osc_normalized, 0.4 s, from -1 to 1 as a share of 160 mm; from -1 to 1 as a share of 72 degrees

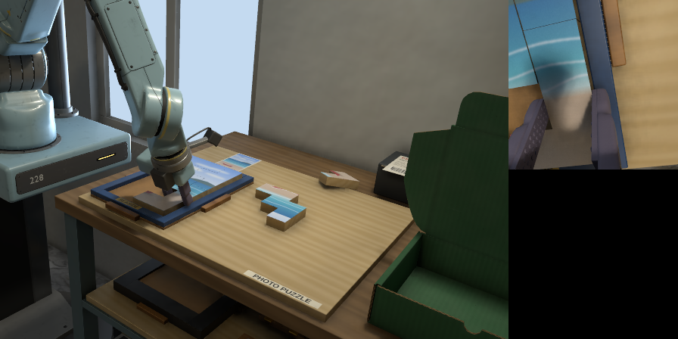R 514 43 46, -1 38 -92, 100 1 0, 39. Base. Camera 1070 -578 456, -51 77 -38, 82 57 8

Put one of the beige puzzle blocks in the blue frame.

[-0.001, 0.000, 0.003, 0.000, 0.000, 0.000, -0.35, 0.000, 0.000, 0.000]
